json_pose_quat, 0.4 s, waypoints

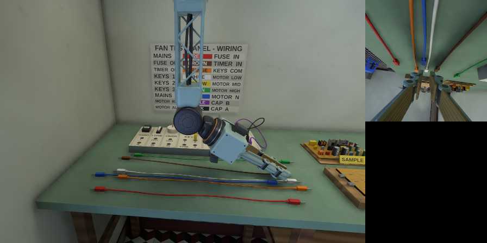R 95 -550 45, -87 0 -50, 0 -100 0, 20. Base. Camera 361 2 416, 8 -93 -36, -100 -8 1
{"arm": {"position": [0.095, -0.550, 0.045], "rotation": [0.002, -0.865, 0.000, 0.501], "gripper": 0.020}, "base": [0.000, 0.000, 0.000]}

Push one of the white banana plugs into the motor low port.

{"arm": {"position": [0.069, -0.550, 0.028], "rotation": [-0.001, -0.865, -0.003, 0.501]}}
